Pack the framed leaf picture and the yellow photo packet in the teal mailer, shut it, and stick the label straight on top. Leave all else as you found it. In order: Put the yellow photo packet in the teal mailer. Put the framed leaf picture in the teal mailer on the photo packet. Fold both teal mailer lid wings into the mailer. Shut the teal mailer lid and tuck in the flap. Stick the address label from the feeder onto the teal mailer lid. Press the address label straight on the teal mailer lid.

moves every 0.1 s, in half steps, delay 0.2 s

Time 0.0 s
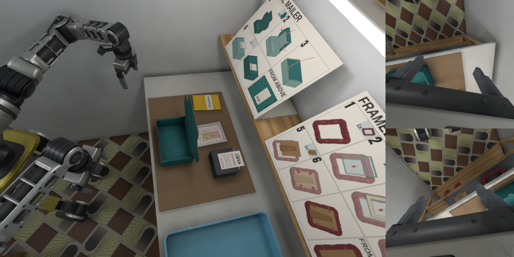C562 R429666285500600500523500597110e395609221 L442660395500600500523500597110e379626424

hold
R500496500 L500496500
R500482500e500482500 L500482500e500482500
R500466500e500464500 L500466500e500464500
R500454500e500454500 L500454500e500454500
R500446500e498452501 L500446500e502452499
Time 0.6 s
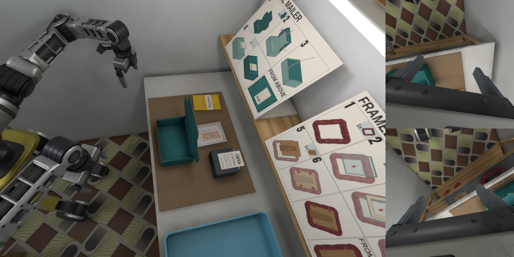C562 R429663285500600500523500597110e395608221 L442657395500600500523500597110e379625424

R500452500e498456501 L500452500e502456499
R500462500e500462500 L500462500e500464500
R500462500e500462500 L500462500e500462500
R500462500e500462500 L500462500e500462500
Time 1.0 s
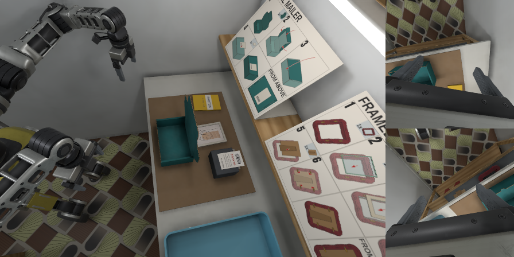C562 R429652285500600500523500597110e395598222 L442647395500600500523500597110e380615424

R500464500e500464500 L500464500e500464500
R500474500e502470499 L500476500e498468501
Re502482499 L500488500e498480501
hold
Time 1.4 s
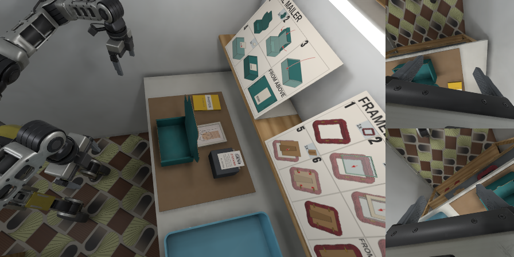C562 R429644285500600500523500597110e395589222 L442639395500600500523500597110e380607424

hold
hold
hold
hold
hold
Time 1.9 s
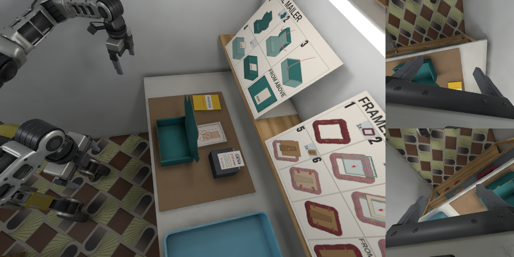C562 R429644285500600500523500597110e395587222 L442638395500600500523500597110e379604424

L503500501502500499500
L506500501503500498500
L509500499505500497500
L511500498507502495500
L512500497509502496500
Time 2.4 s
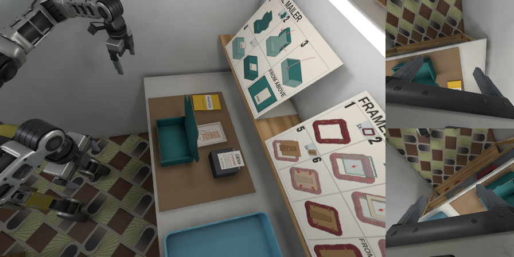C562 R429644285500600500523500597110e395587221 L443638395501600502523498597110e380604424

L515500497511502495500e512498497
L518502495512504492500
L522504493510504490500
L525500488510504490500
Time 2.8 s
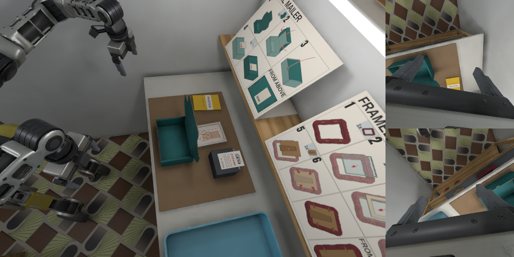C562 R429644285500600500523500597110e395587221 L446639394506599510525489596110e382603423

L528502484512506489500e520494491
L530504480514508488500e527504489
L530506477511508488500e527506489
L533508470510510486500e525500488
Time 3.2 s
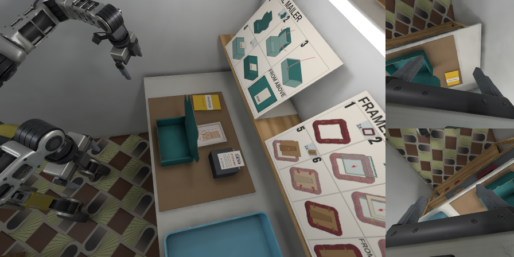C562 R429644285500600500523500597110e395587222 L452639390515597518528478594110e387601421

L534510465510512486500e527502486
L534512458508514487500e532508483
L535516452504514485500e530514484
L533518446503514483500e530520484
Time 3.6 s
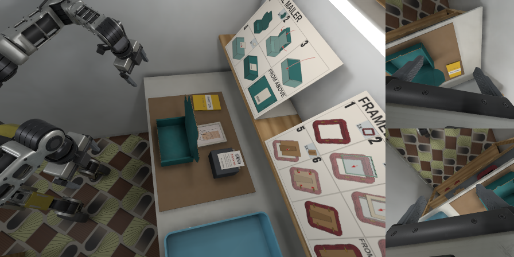C562 R429644285500600500523500597110e395587222 L459641382526594523533469589110e393602418

L531520443502516484500e529526485
L528522438499516484500e529528483
L525526434496516483500e528532484
Re499498498 L522526432493516486500e525540483
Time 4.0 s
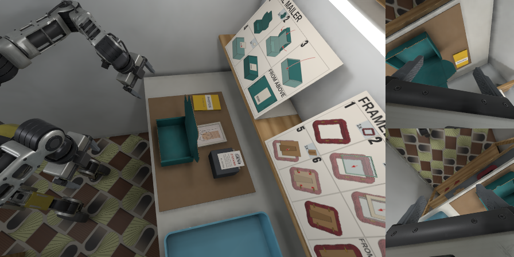C562 R429644285500600500523500597110e395587222 L465645371538590521538464585110e398606415

L517528433490514485500e521544481
L513528433488512486500e516550484
L508526434485510486500e512552485
L506524438482510488500e505554487
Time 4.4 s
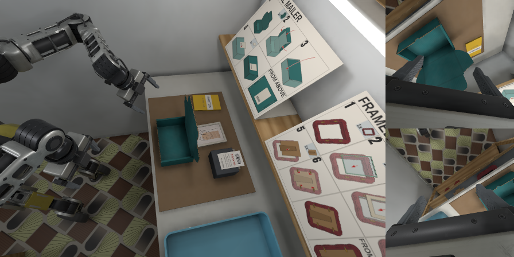C562 R429644285500600500523500597110e395587222 L469651357550586511543464583110e403614411

L503524444482508488500e499556488
L501522451482504488500e497558485
L500520457480502489500e491558487
L498520465479500490500e485558488
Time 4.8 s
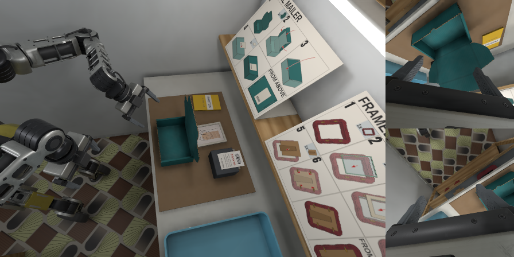C562 R429644285500600500523500597110e395587222 L470656344558582497545471584110e405626407

L497518471479498490500e482554491
L498516479482496491500e478550493
L497514488483494492500e476548492
L495514493483492492500e471548493
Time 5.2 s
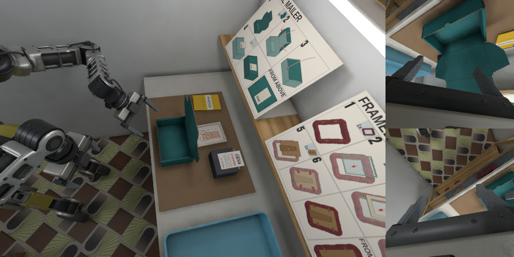C562 R429644285500600500523500597110e395587222 L470660336563576485543481588110e402638405

L497514502486490493500e469544494
L497512507487490495500e469538494
L497510509487490495500e469534497
L496512512489490495500e469530497
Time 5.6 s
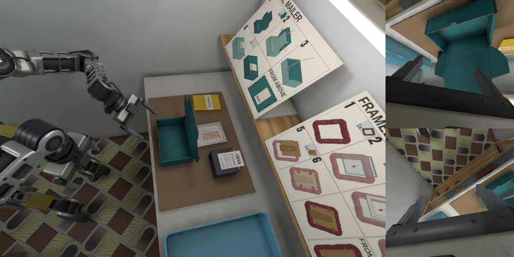C562 R429644285500600500523500597110e395587222 L469663336568571481536490593110e396649404

L497510514492490496500e472526498
L498508516492490496500e474522498
L497508517493492497500e476520500
L497508514496494498500e479516497
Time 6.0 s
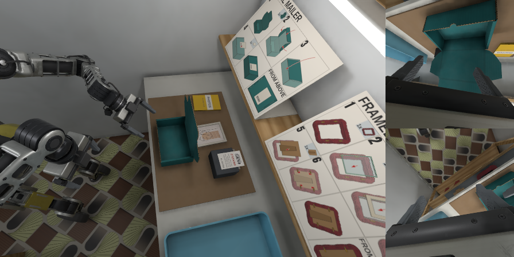C562 R429644285500600500523500597110e395587222 L468665338572567480529497596110e389655403

L498506511498494497500e483512497
L497504509499494498500e487508499
L498502508497496499500e493506500
hold
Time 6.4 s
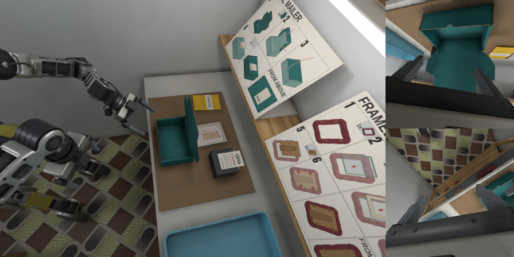C562 R429644285500600500523500597110e395587222 L468667341574564482524499597110e385659403

L500500500500500500500
L500500500
hold
hold
hold
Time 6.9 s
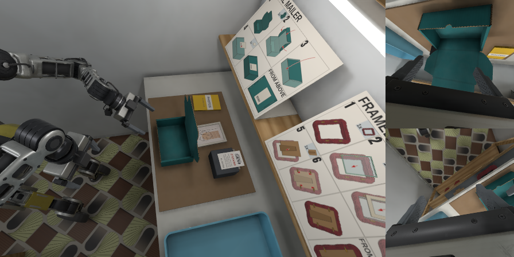C562 R429644285500600500523500597110e395587222 L468667342575564482523500597110e384660403

R498502504503502501500
R495504513508504502500
R492506524512508504500
R489510534518510505500
R484510545524514508500
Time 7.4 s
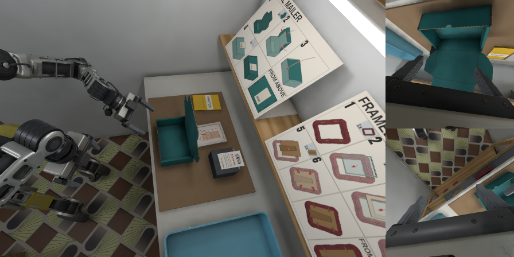C562 R428644287499600504525496597110e395588221 L468667342574564482523500597110e384660403

R480508552530518511500e502520489
R477504562535522515500e503522491
R472498570538528517500e503526491
R471490575543532524500e503530491
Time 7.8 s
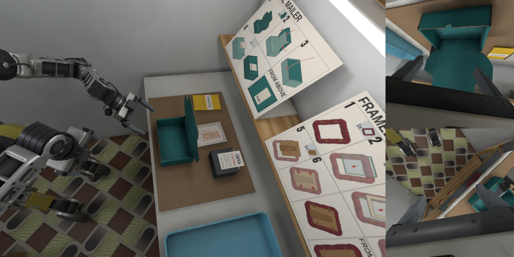C562 R425646298494597524537480591110e396592220 L468667342575564482523500597110e384659403

R471480578546534529500e502536484
R470470581548538535500e502542484
R472458580551542543500e501542487
R480446574554544551500
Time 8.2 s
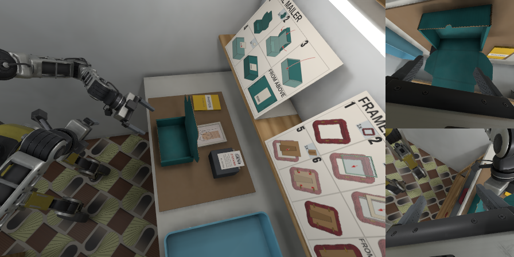C562 R418642317487579560567462564110e397600217 L468667342575564482523500597110e383659403

R488434564555546557500
R496424554556548564500
R507416542557548573500
R521414527558546579500
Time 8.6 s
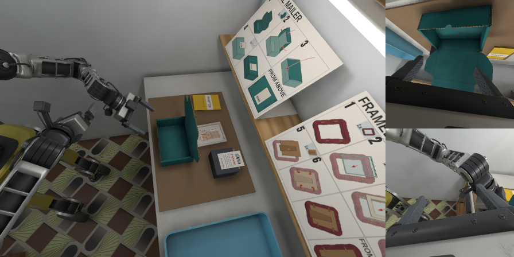C562 R415631330487547587593475527110e397608215 L468667342574564482523500597110e383659403

R536416507559544583500
R550422488560542588500
R560432471562540591500
R571448454563538593500
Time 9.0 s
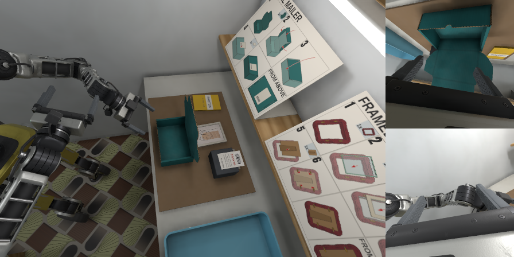C562 R421612334507501600595530493110e395619212 L468667342574564482523500597110e383659403

R578468437564536594500e476564490
R579488424566534593500e475556488
R577508414566534590500e473552489
R570530407567534588500e471552493
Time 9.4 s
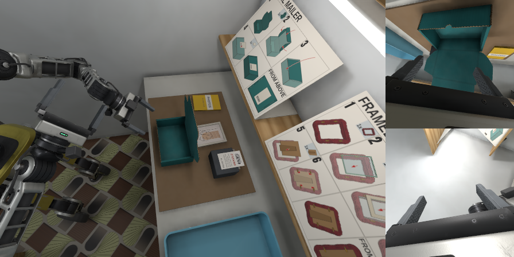C562 R436603323544472585550586502110e390631209 L468667342574564482523500597110e383659403

R561552401567536585500e469548490
R549568399564538580500e468546493
R537582402562538574500e469544494
R522592405560540570500e469540494
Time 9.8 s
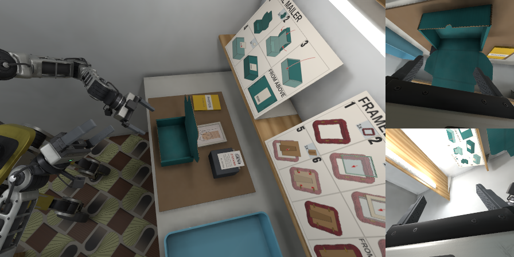C562 R450611301581477554495590544110e384642206 L468667342574564482523500597110e384659403

R506596409557540565500e468536495
R490598415551540560500e468532495
R479598420544542554500e471530496
R470592428541542550500e473526496
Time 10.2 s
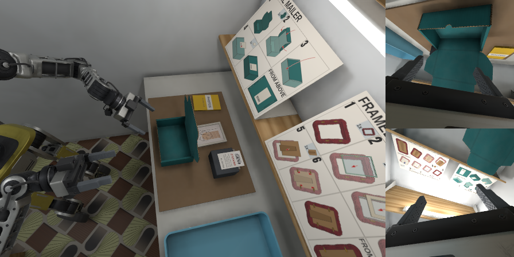C562 R453633279597511520477547585110e375652204 L468667342575564482523500597110e383659403

R463586435535540544500e473522496
R458576442529538539500e474520498
R456568450525536534500e477518499 L500500500
R456558457520532530500e480516499
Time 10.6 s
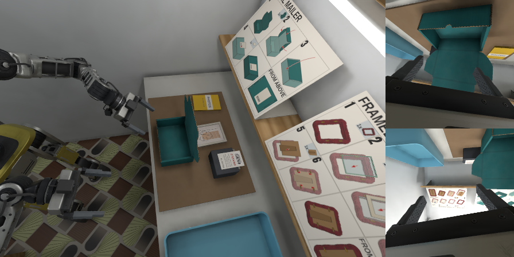C562 R446650266593537500492518598110e370656204 L468667342574564482523500597110e384659403

R458550463515528526500e483514500
R463540470513524523500e486510497
R469530475510520518500e489508498
R475524481506516513500e492506498
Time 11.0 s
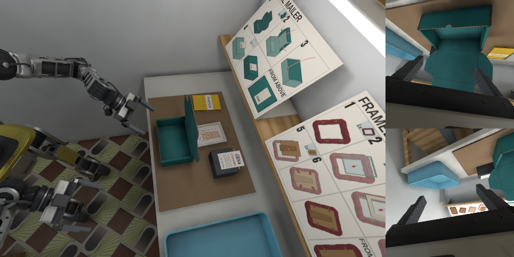C562 R436663257581557487513504599110e365660203 L468667342574564482523500597110e383659403

R482516488505510507500
R489508495502504503500
R497502499
hold
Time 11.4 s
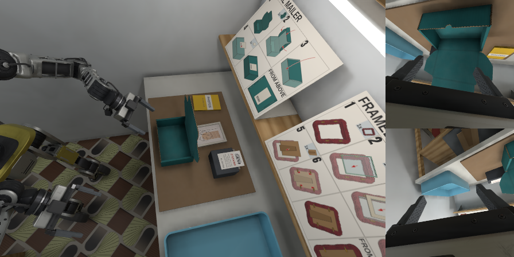C562 R431667253575564483523500597110e363661203 L468667342574564482523500597110e384659403

hold
hold
Le498508494
Le491526477
Le486542459
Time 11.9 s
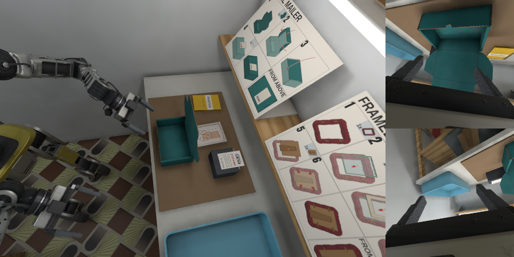C562 R431667253575564482523500597110e363661203 L468667342574564482523500597110e384659403

Le485548450
Le487548446
Le487544441
Le487540439
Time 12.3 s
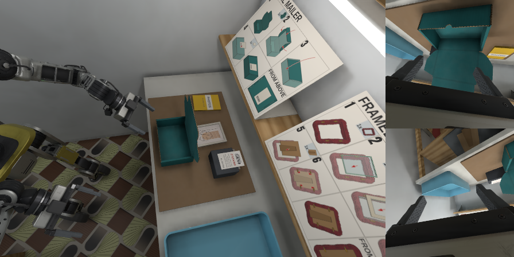C562 R431667253575564482523500597110e363661203 L468667342574564482523500597110e381667395

Le491532444
hold
hold
hold
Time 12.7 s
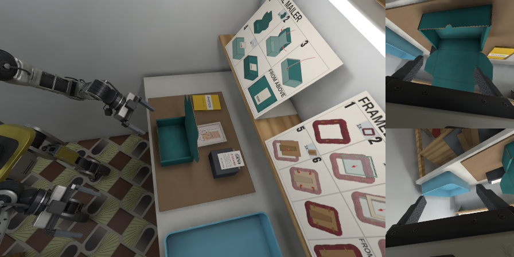C562 R431667253575564482523500597110e363662203 L468667342574564482523500597110e378676383

hold
B500500503
B500500514
B500500531
L499500503 B500500544
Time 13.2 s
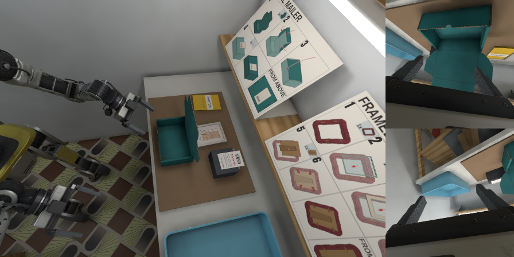C562 R431667254575564483523500597110e363662203 L468667342574564482523500597110e378676382

R501500502 B500500545
B500500535
B500500518
R499500498 B506500511
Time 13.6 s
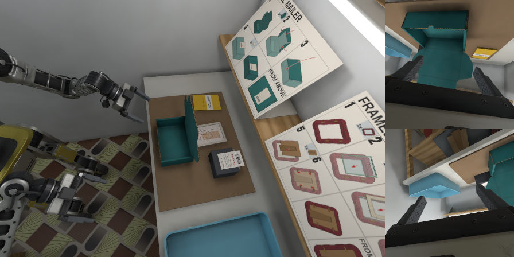C562 R436667265576564491511500599110e374662207 L462667358576564491512500599110e368676387

L501500497 B517500518
L503502501 B530501534
B542502549
B551503560
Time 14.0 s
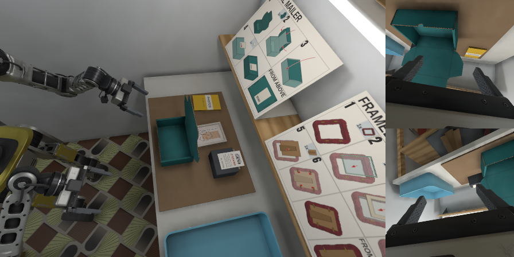C562 R441667271577564496506500600110e382662210 L461667365577564495506500600110e367676389

R502502503 L501502502 B556503567
B558504570
B557504570
B554503565
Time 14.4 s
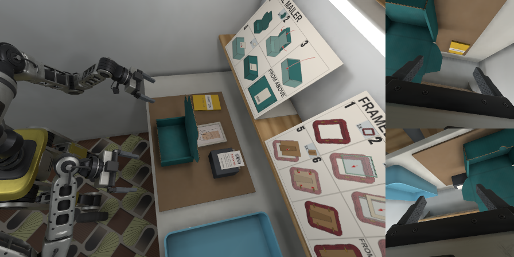C562 R466667291576564509489500599110e419662220 L470667387576564509489500599110e372676394

B547502557
R499498498 B537502545
R497498499500500500500 B526501532
R496498498 L499498498 B513501516
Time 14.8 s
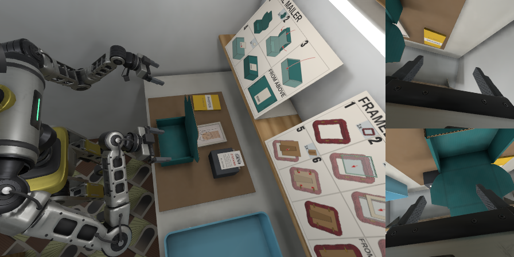C562 R490667318573564524469500595110e457662240 L475667413573564523469500595110e377676401

R499498496
hold
hold
hold
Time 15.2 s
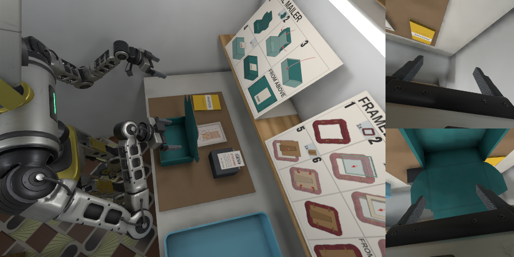C562 R496667328571564528463500593110e468662248 L475667422571564528464500593110e378676404

hold
hold
R493514507499508506486 L523514494499504503495
R484532516497518514460 L550532488498506508486
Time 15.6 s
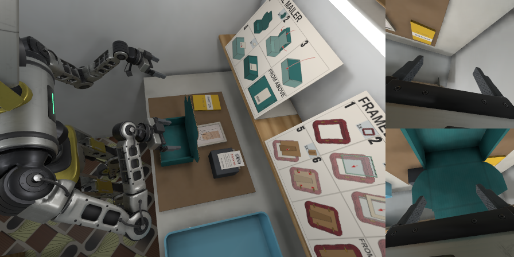C562 R495667327572564528464500593110e467662247 L475667421571564528464500593110e378676403

R478550525496528519500 L577548481496510512500
R473562531497534524476 L593558473496512515490
R466564533495536525500 L602566472495514518500
R466560533495534525489e502496567 L605568472495514518490
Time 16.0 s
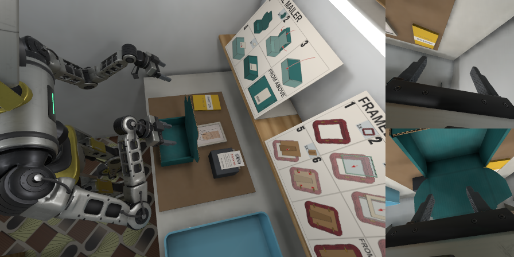C562 R492673331568571518475498597070e465666256 L484673419569569524468499595096e386675403

R472548526496526519500e545456542 L605566472495514518500
R486534515497520514500e542458527 L603566471497514517491
R493518505498512508500e516482513 L595560472496514515500
L585554476495512513496
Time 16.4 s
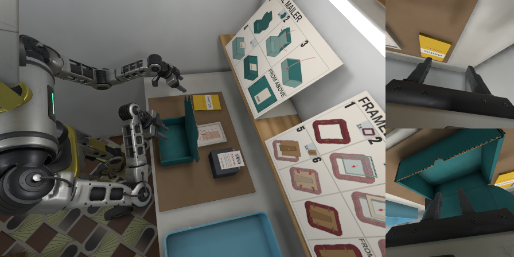C562 R486686338558582501500499600034e466665270 L507688413561578515478499597076e406670399

L571544480497510509500
L556536483498508508500
L537522490499504506500
hold
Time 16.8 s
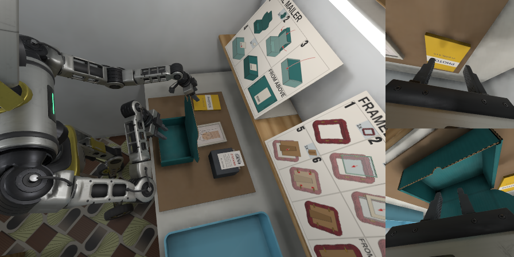C562 R485688338555584497505500600034e468663272 L526700407553584507487500599063e425660393

hold
hold
hold
L502514499
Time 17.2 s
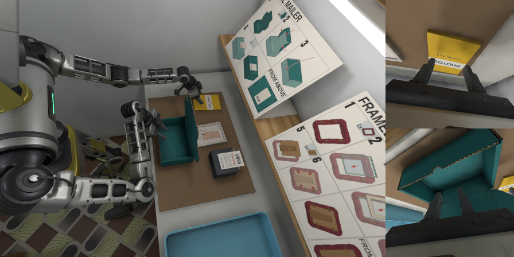C562 R485688338555584497505500600034e468663272 L530703406551586506489500599063e431654391

L502536499500502500500
L502544499
L503542501
L502534499
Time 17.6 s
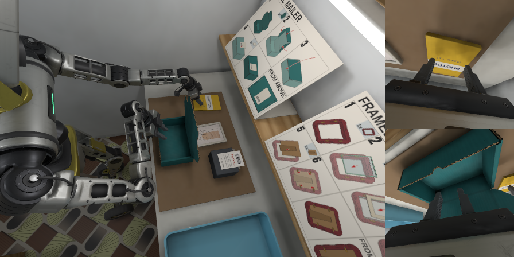C562 R485688338555584497505500600034e468663272 L530706406551586506489500599063e431654390

L499532498
L488536501498500508500
L472538502497498517500
L450538505496498527500
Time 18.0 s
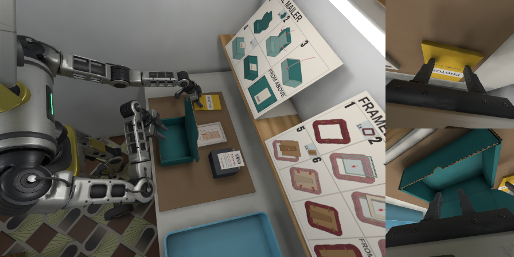C562 R484688338555584497505500600034e468663272 L531710406553585506490500599063e433652389

L427540506494496538500
L418542507493492543500
L419542505493488543500
L418542500492486544500
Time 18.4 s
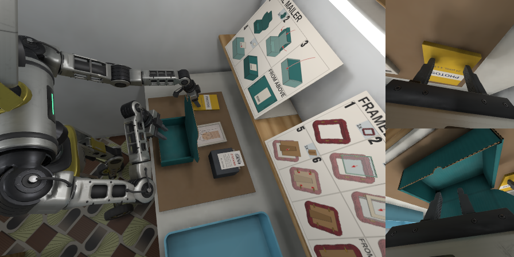C562 R485688338555584497505500600034e468663272 L526711406542591505489500599063e433652390

L420542496490482543500
L418542490490474538500
L420540482490468528500
L415538475491464523500
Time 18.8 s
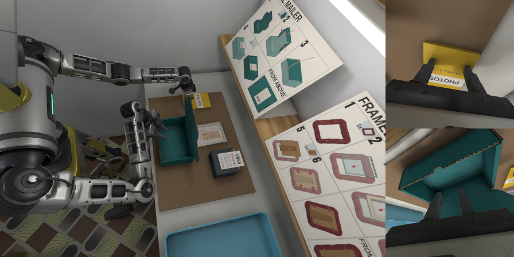C562 R484688338555584497505500600034e468663272 L513711406517599504479500598063e433651391

L416536470493462514500
L421534466495460511500
L428532465496460508500
L432530464495460506500
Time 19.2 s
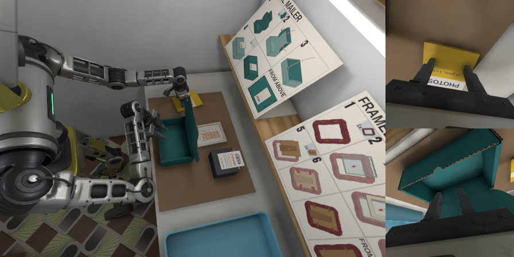C562 R485688338555584497505500600034e468663272 L499712402505600502456500590063e425660391

L434530463496460505500
L437530461496460505500
L439530460495460506500
L440528461493462505500
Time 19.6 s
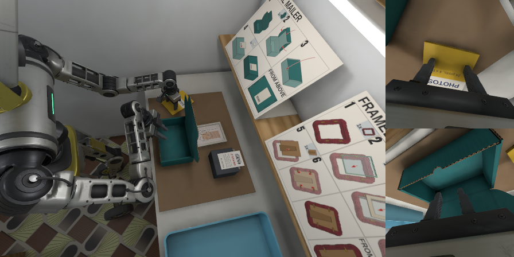C562 R485688338555584497505500600034e468663272 L487712396504600503432500574063e415670388

L442528462495466503500
L450528466495470503500
L459528472495476503500
L472526480495484503500
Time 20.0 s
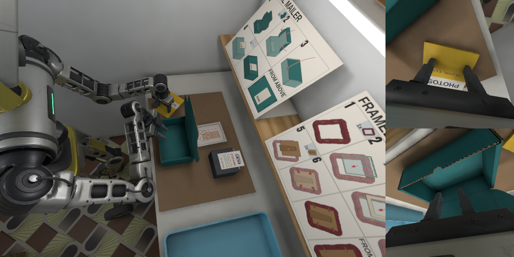C562 R485688338555584497505500600034e468663272 L476712389502600504414500551063e405678381

hold
L487526492
hold
hold
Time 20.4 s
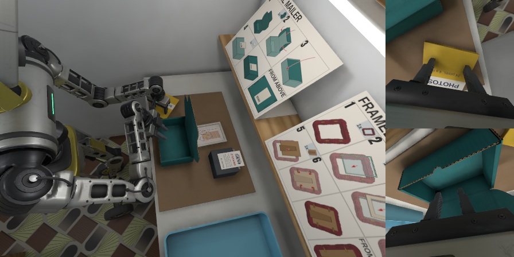C562 R485688338555584497505500600034e468663272 L473712387502600503410500543063e403679379

L487510492
L487486492497498502497
L500468510500510500500
L512462528501532497496
L518476541501548497500
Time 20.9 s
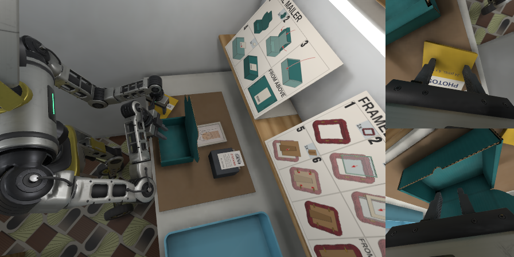C562 R485688338555584497505500600034e468663272 L471710386501600502410500544060e403679378

L522492546501554497496
R492502513499500503500e509490513 L524500546501558497500
R479502529501504504500e515476533 L523502547501558497496
R463502552503508508500e512470557 L524502549501558497500
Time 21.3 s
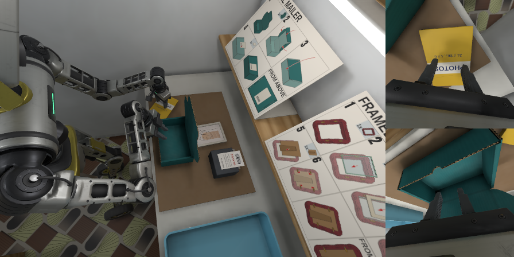C562 R485688338554584497505500600034e468663272 L476705395504600502432501573052e406676387

R448504569502510511500e498472579 L524502549501558497496
R440506582502510513500e480480591 L523504547501558497500
R434506588503512515500e461490592 L523502547502558496496
R440518579506518520500e458494577 L524502546502558496500
